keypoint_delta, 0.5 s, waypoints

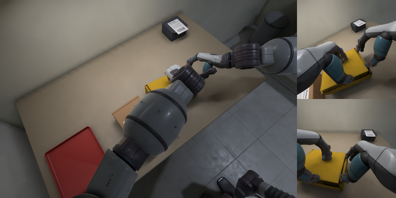R 186 678 469, -45 86 -23, -39 4 92, 70, tips 24 13 153, 30 104 155, 6 103 155. L 115 662 406, 22 97 4, 47 -7 -88, 61, tips 22 -15 153, 30 -99 154, 6 -93 152. Base. Camera 776, -4 89 45, 100 4 0

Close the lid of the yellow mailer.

R496509498504501497500501505t498499500i500498500m500499500 L499516496498504507493496516t499497500i500500500m499484505 B500500500
